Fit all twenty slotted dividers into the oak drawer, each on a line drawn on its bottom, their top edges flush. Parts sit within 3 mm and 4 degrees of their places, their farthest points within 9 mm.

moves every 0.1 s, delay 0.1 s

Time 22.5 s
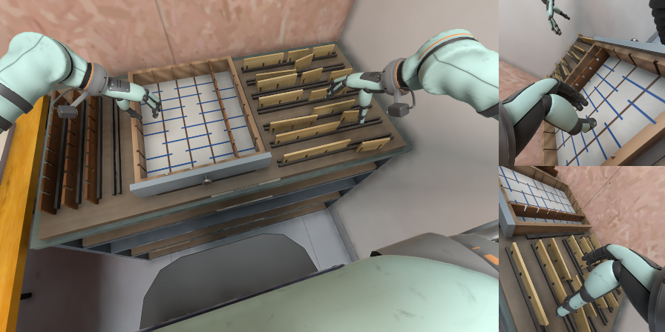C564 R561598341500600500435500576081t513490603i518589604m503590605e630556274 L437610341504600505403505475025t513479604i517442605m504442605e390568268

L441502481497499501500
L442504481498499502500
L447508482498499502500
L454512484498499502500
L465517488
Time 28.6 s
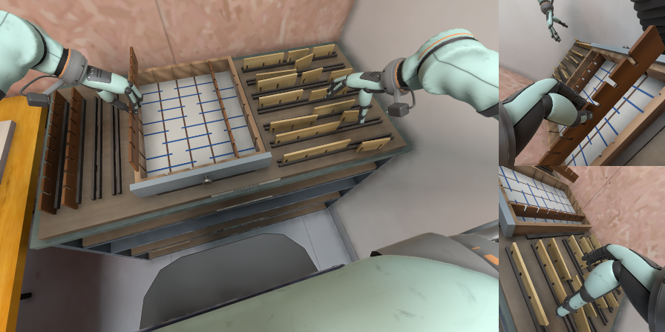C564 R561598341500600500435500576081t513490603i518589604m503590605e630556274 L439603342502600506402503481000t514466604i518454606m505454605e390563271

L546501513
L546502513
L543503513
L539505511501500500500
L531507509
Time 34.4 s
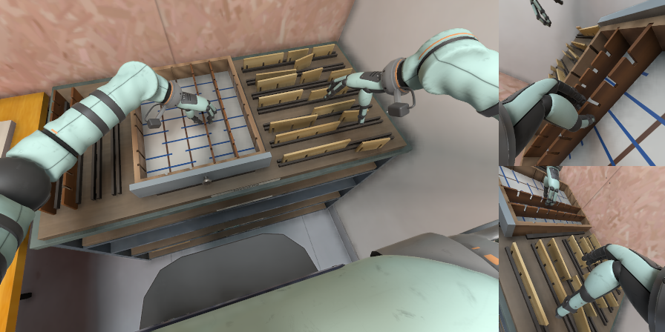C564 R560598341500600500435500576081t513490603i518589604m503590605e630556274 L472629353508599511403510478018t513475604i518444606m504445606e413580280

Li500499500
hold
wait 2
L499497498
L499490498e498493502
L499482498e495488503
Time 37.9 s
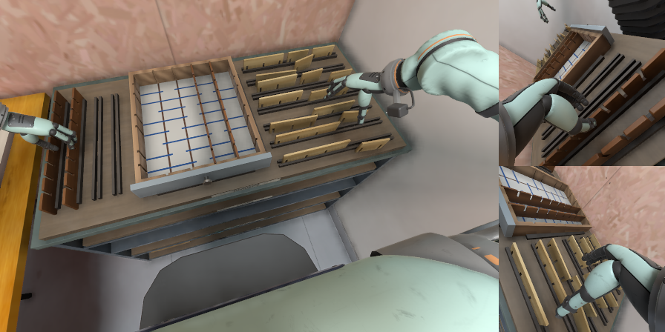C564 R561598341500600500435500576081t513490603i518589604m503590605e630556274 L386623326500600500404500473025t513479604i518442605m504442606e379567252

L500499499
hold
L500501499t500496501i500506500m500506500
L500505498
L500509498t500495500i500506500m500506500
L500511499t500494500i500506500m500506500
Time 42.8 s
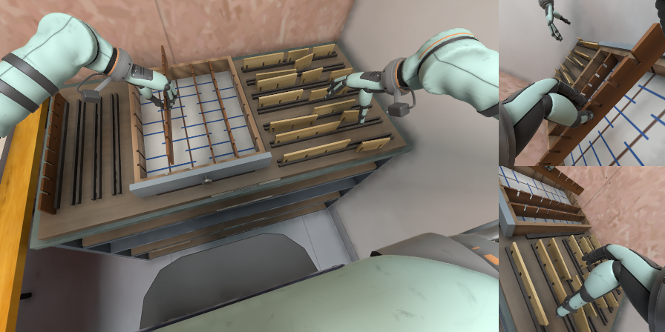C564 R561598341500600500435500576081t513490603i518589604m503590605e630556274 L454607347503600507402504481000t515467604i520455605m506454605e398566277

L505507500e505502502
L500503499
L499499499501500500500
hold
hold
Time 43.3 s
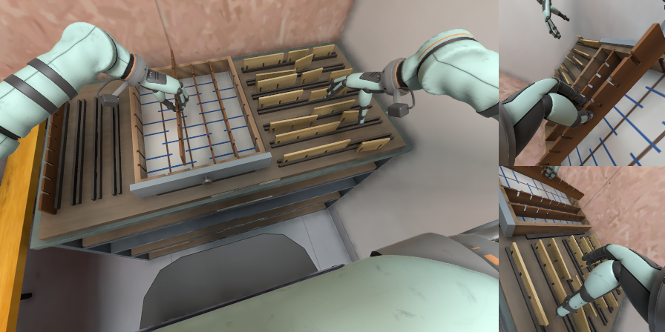C564 R561598341500600500435500576081t513490603i518589604m503590605e630556274 L458610349503600508402504481000t515467604i520455605m506454605e401568278

hold
hold
L499498498
hold
L499499498
hold
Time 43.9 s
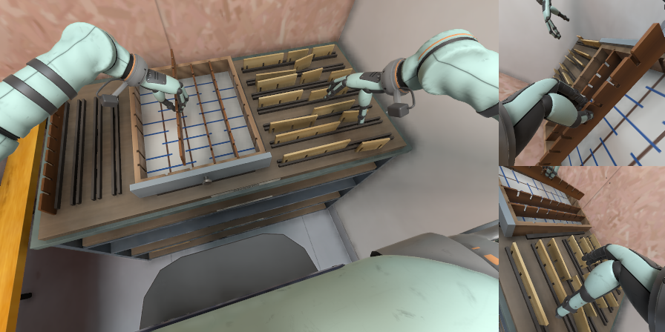C564 R561598341500600500435500576081t513490603i518589604m503590605e630556274 L458610349503600508402505481000t515467604i520455605m506454605e401568278

L499498499
L499499499
L499504499502497498500
L498508499503495497500
L497507499502496497500
L498504499501498498500
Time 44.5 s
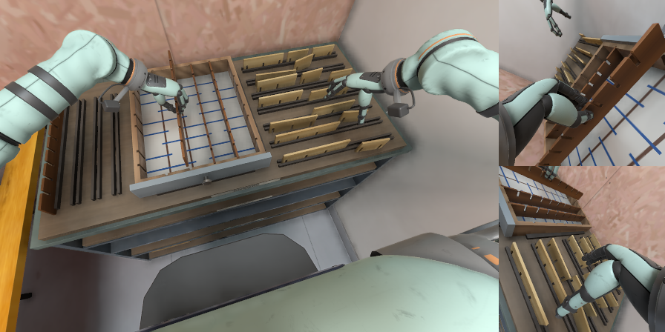C564 R561598341500600500435500576081t513490603i518589604m503590605e630556274 L457613349506599510403508477000t515467604i520455605m506454605e399571276

L499502499501499499500
hold
L500498498
hold
hold
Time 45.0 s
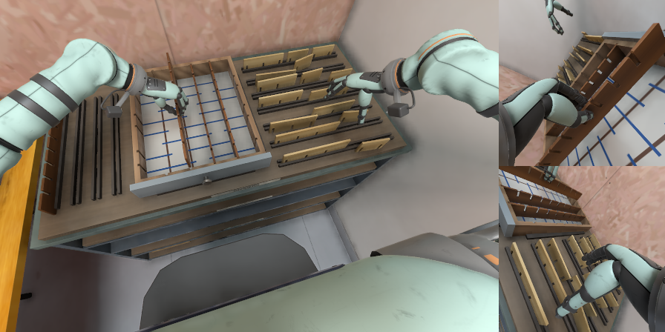C564 R561598341500600500435500576081t513490603i518589604m503590605e630556274 L457614349507599511404509475000t515467604i520455605m506454605e399572275

hold
hold
L500500499499499500500
L500501499
L499501499
L499502499
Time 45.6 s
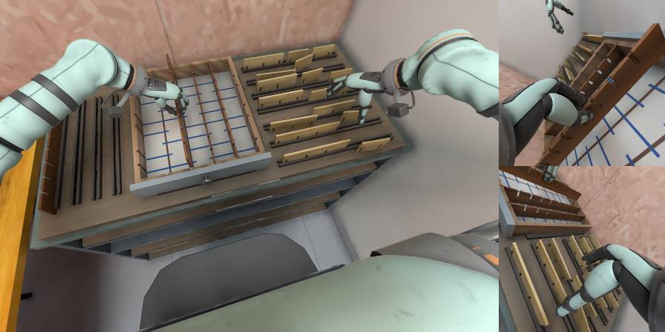C564 R561598341500600500435500576081t513490603i518589604m503590605e630556274 L457615349507599510404509474000t515467604i520455605m506454605e400572276

L500502499
L500501499501501500500
L499501498502501500500
L499501498
hold
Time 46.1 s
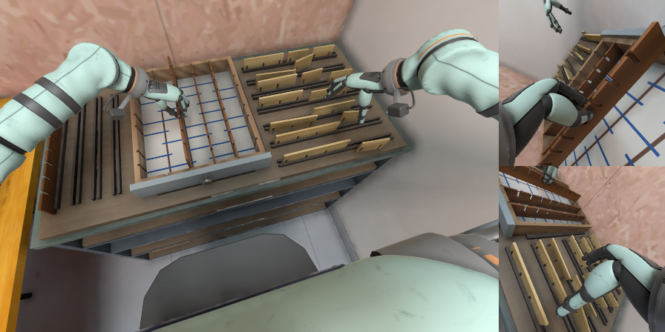C564 R561598341500600500435500576081t513490603i518589604m503590605e630556274 L457617349507599511404509475000t515467604i520455605m506454605e400573275

hold
hold
L500500498
L500502497
L500507497
L500512498499500500500
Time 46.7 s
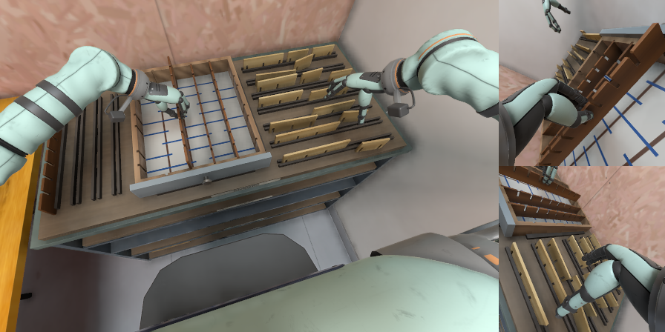C564 R561598341500600500435500576081t513490603i518589604m503590605e630556274 L457618349507599512404509475000t514467604i520455605m506454605e400574275

L501514497
L500515496
L500515497501500500500
L500514497
L500510497501500501500
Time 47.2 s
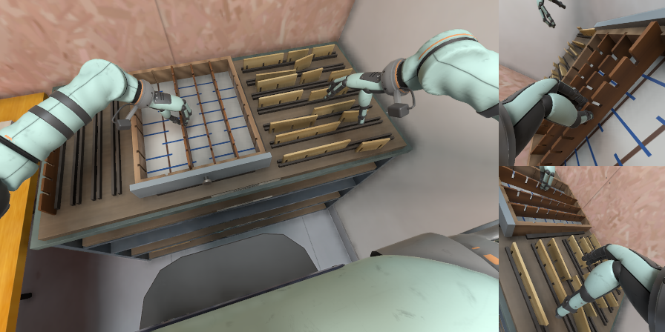C564 R561598341500600500435500576081t513490603i518589604m503590605e630556274 L458626349507599512404510475000t514467604i520455605m506454605e403578274

L499506498
L499502499501500500500
hold
hold
hold
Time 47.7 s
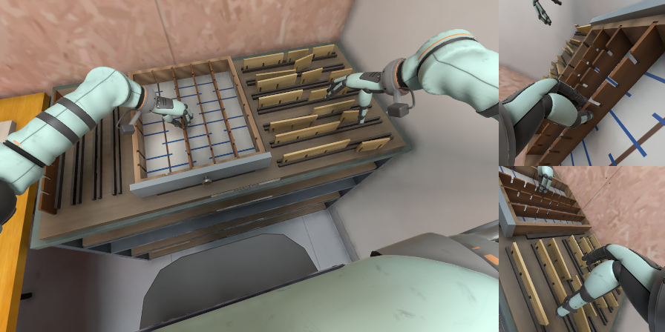C564 R560598341500600500435500576081t513490603i518589604m503590605e630556274 L457629349506599513404509475000t514467604i520454605m506454605e403579274

Lt502485494i498508497m499506497
Lt499500500i500501500m500501500
Lt500501500i500499500m500499500
Lt500501500i500499500m500498500
Lt500501499i500498499
Lt500502500i500497500m501497500
Lt499509500i500490500m500492500
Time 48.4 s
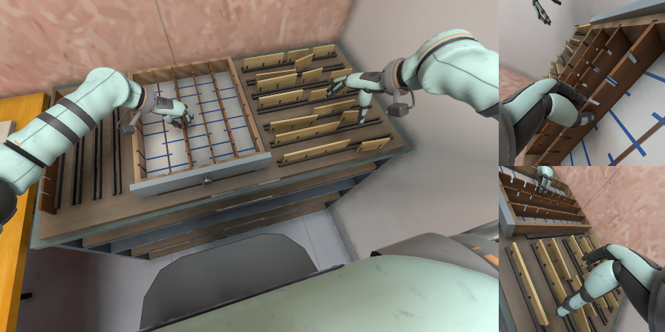C564 R561598341500600500435500576081t513490603i518589604m503590605e630556274 L457629349506599513404509475005t514470604i520452606m507452606e403580274

Lt499510501i499490500m499491500
Lt499507500i498493499m498493499
Li498497500m498496500
Lm498498500
Li499500500
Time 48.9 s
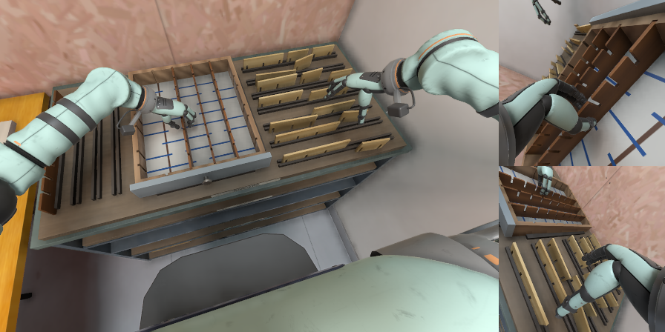C564 R561598341500600500435500576081t513490603i518589604m503590605e630556274 L457629349506599513404509475024t513479604i519442605m505443605e403580274

Lm499500500
hold
L500494498
L500487498
L497478498
L493469497
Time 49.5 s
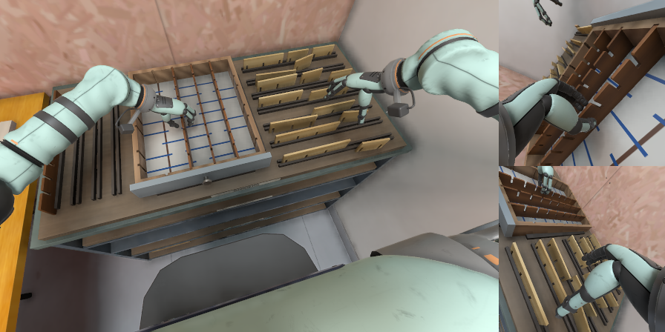C564 R561598341500600500435500576081t513490603i518589604m503590605e630556274 L457625349506599513403509475024t513479604i518442605m504442605e401577274

L481467493499500500500
L463472487498500501500
L449480483497500501500
L441488481497499501500
L438494480497499501500
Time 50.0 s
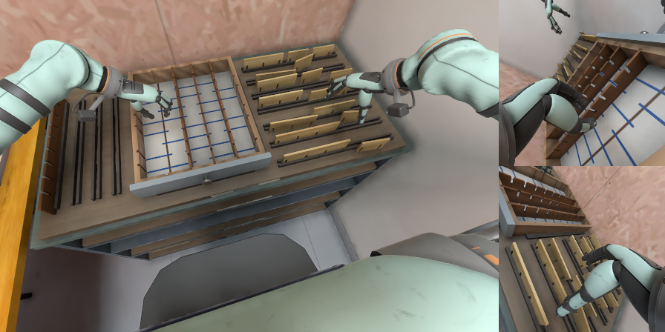C564 R560598341500600500435500576081t513490603i518589604m503590605e630556274 L443612344505599511403507475024t513479604i518442605m504442605e391570268

L438497479497500501500e478489476
L439499479497500501500e481489478
L439500479497499501500
L439500480497499501500
L439501480497500502500
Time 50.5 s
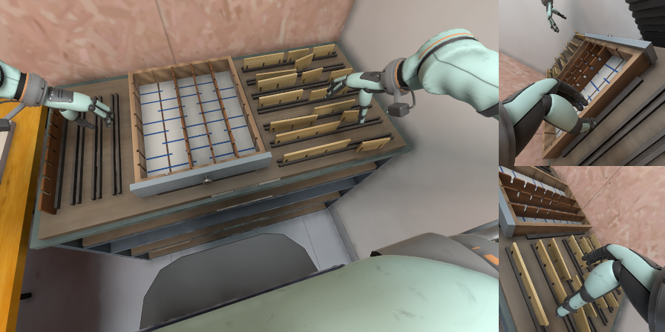C564 R561598341500600500435500576081t513490603i518589604m503590605e630556274 L406611332503600505404504473024t513479604i518442605m504442605e378564253

L441505480497500502500
L445510482497499502500
L454515485
L467519489498500501500
L481519492
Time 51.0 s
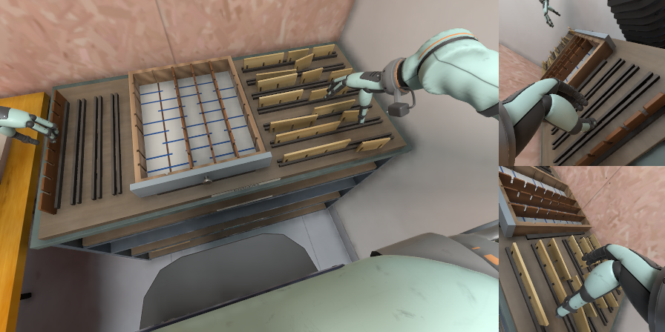C564 R561598341500600500435500576081t513490603i518589604m503590605e630556274 L379615323501600502404502472024t513479604i518442605m504442605e377564251

L492516496
L498509498
L501503499
L501499499500500501500
hold
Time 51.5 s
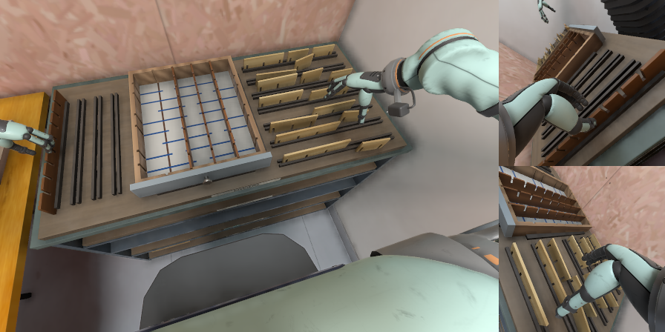C564 R561598341500600500435500576081t513490603i518589604m503590605e630556274 L374622321501600500404501472024t513479604i518442605m504442605e379566253

L500499499
L500501499t500496500i500504500m500505500
L501505499
L501509499t500496500i500504500m500505500
L501511499t500497500i500504500m500505500
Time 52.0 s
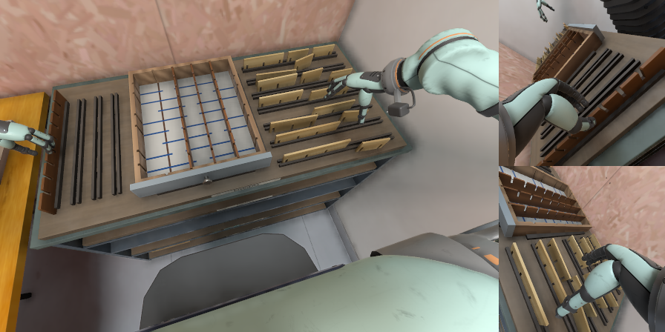C564 R561598341500600500435500576081t513490603i518589604m503590605e630556274 L374624322500600500404500472018t513476604i518445605m504446605e379568253

L501511499t500497500i500504500m500505500
L501508499t500497500i500504500m500506500
L500504499t500497500i500504500m500506499
L500501499t500497500i500505500m500506499
Lt499496500i500505500m500505500
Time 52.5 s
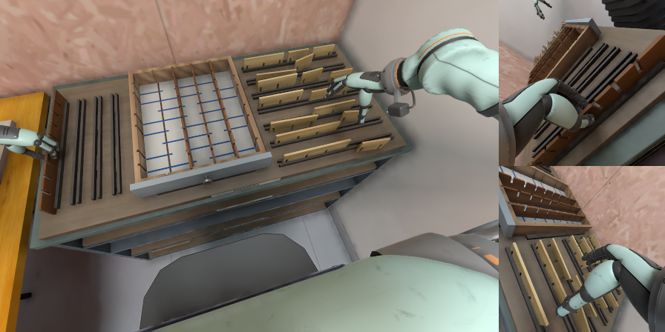C564 R561598341500600500435500576081t513490603i518589604m503590605e630556274 L374629322500600500404500472008t513472604i518451605m504453605e381570254

L501499499t499501500i500505500m500499500
Lt500499500i500504500m500501500
Lt501488496i500506497m500505497
Lt503476490i499512493m500508496
Lt504470485i498517490m500510494
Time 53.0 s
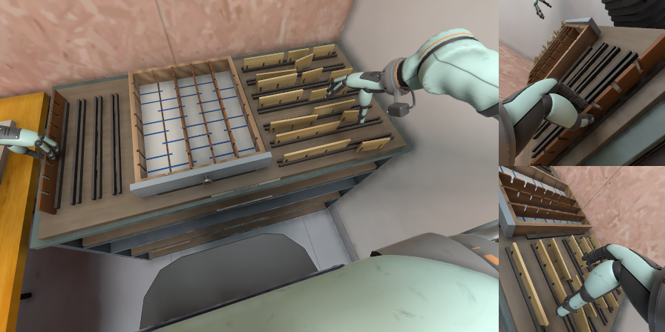C564 R561598341500600500435500576081t513490603i518589604m503590605e630556274 L374630322500600500404500472002t513470604i518456605m504456605e381570254

hold
Lm502511494
hold
L501498499
hold
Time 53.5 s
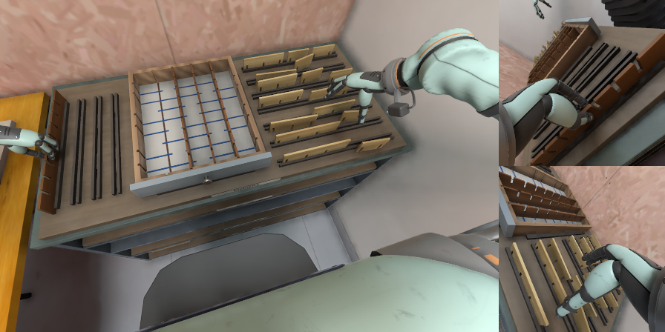C564 R561598341500600500435500576081t513490603i518589604m503590605e630556274 L374630322500600500404500472000t513469604i519456604m501456605e381570254

hold
Lt505473486
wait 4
Lt504473486
hold
hold
hold
L500494498501501500500
L500489498502502499500
L500481498503503499500
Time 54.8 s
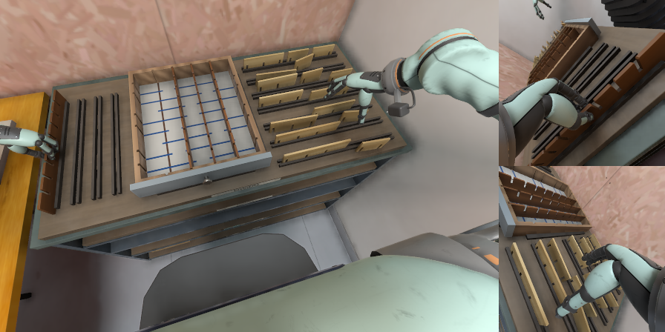C564 R561598341500600500435500576081t513490603i518589604m503590605e630556274 L374629322500600501404500473000t513469604i519456604m501456605e381570254

L500473498504504499500e493487495
L500465499503503499500
L502461499
L508464501
L515468504
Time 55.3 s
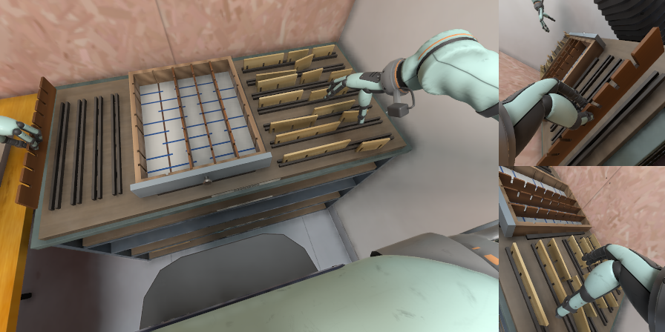C564 R561598341500600500435500576081t513490603i518589604m503590605e630556274 L375612322502600505403503478000t514469604i519456605m501457605e376561250

L528476508501501499500
L540484512
L546490514
L547494514
L547497514e507503512
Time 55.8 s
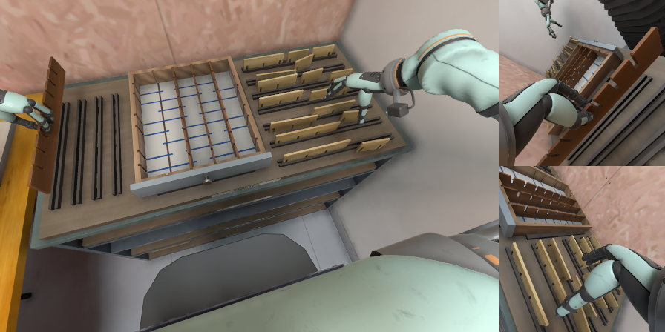C564 R561598341500600500435500576081t513490603i518589604m503590605e630556274 L394603328502600506402503479000t514469604i519456605m501457605e377560252

L547499514501500499500e508503514
L547500514
L547501514
L547501514
L546502513502500499500
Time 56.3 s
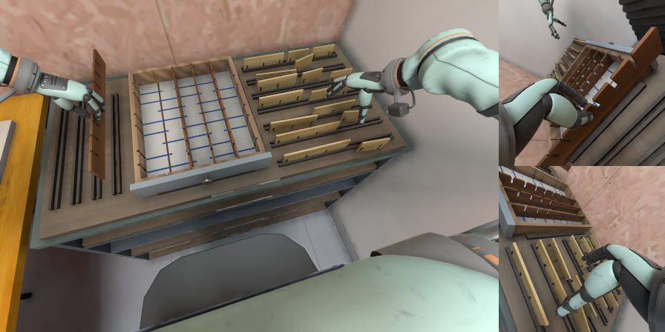C564 R561598341500600500435500576081t513490603i518589604m503590605e630556274 L417604336503600506402504479000t514469604i519456605m501457605e381562259

L544503512
L540505511
L532506509
L523508507
L513508503
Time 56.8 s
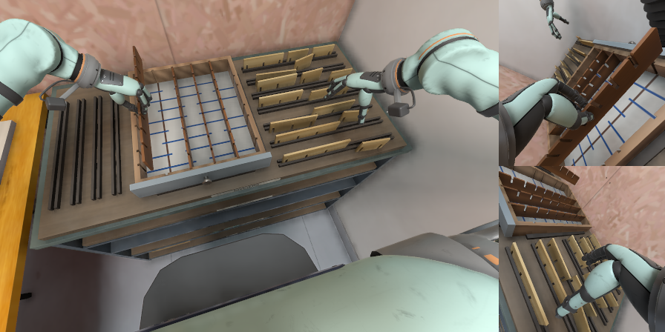C564 R561598341500600500435500576081t513490603i518589604m503590605e630556274 L441607343503600507402505479000t514469604i519456605m501457605e391567270

L504506500
L500503499
hold
hold
hold
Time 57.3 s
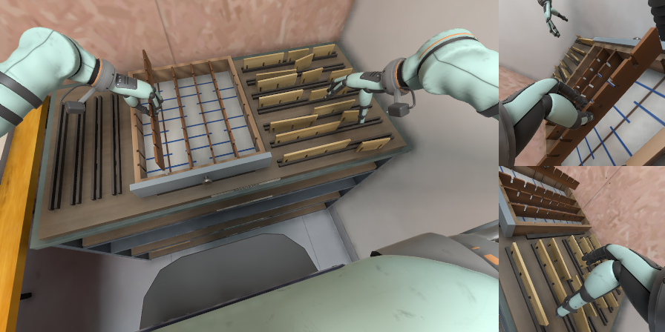C564 R561598341500600500435500576081t513490603i518589604m503590605e630556274 L443610344503600508402505479000t514469604i519456605m501457605e392568271

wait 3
L498499499
hold
hold
L500498498
L500499498
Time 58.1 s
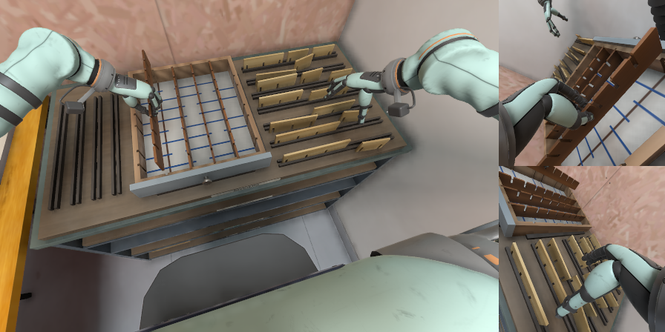C564 R561598341500600500435500576081t513490603i518589604m503590605e630556274 L443610344503600508402505479000t514469604i519456605m501457605e392568271

L500504499499500501500
L501508499498500502500
L501507499499500502500
L501505499
L500503499
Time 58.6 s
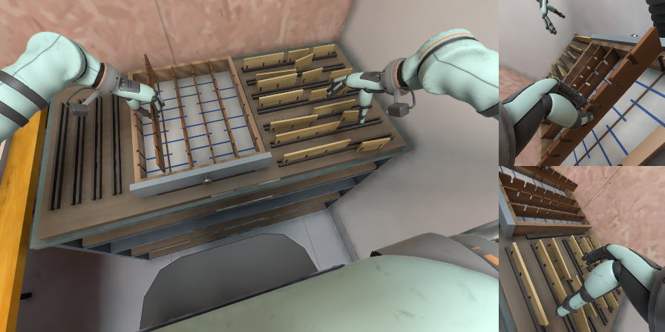C564 R561598341500600500435500576081t513490603i518589604m503590605e630556274 L443614344501600506402502479000t514469604i519456605m501457605e393569271

L499502499499500500500
L499502499
L500501500
L500501500501500500500
L499501499502500501500
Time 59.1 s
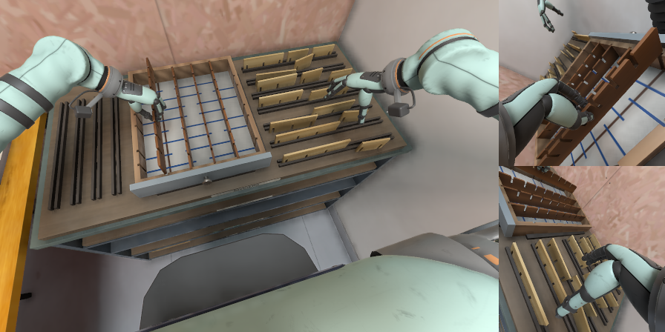C564 R561598341500600500435500576081t513490603i518589604m503590605e630556274 L443616344501600505402502479000t514469604i519456605m501457605e394570272

L499501498
L500501498501500500500
hold
hold
hold
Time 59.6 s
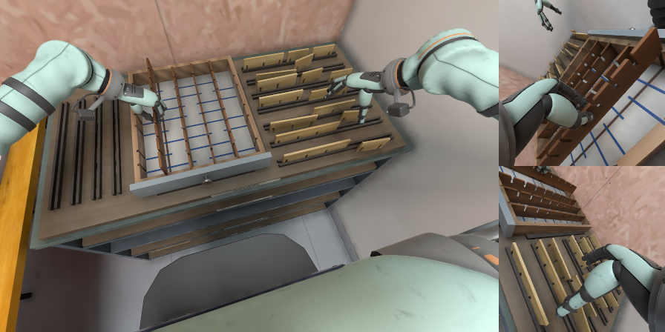C564 R561598341500600500435500576081t513490603i518589604m503590605e630556274 L443617344500600507402502479000t514469604i519456605m501457605e394571271

L500500498
L500502498499500500500
L500506498
L500511498
L500515497
L500516496
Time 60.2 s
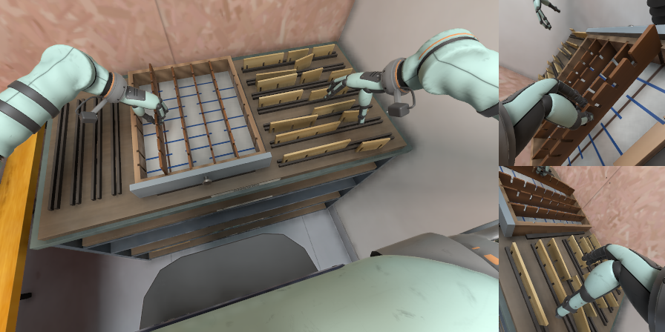C564 R561598341500600500435500576081t513490603i518589604m503590605e630556273 L443621344500600505402502479000t513469604i519456605m501457605e396573271

L500514497
L500513497
L499510498501500500500
L499507498
hold
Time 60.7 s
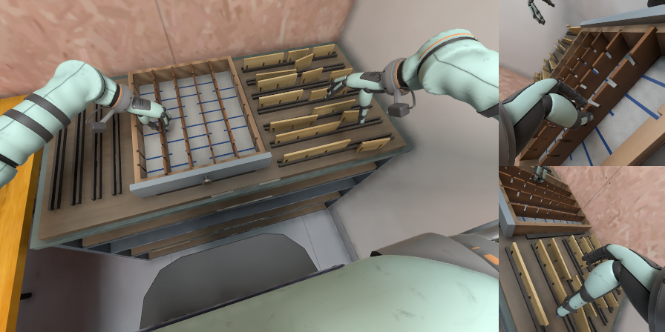C564 R561598341500600500435500576081t513490603i518589604m503590605e630556273 L443628344500600506402502479000t514469604i519456605m501457605e397576271

hold
hold
R501499503500501500500t500502501i500498501m500497500 Lt503479491i498513494m502508496
R502500509500502500500t500508501i500492501m500492500 Lt501493498i499505499m501503499
R505502518500503500500t500511501i500489501m500488500 Lt500501500i500499500m500499500
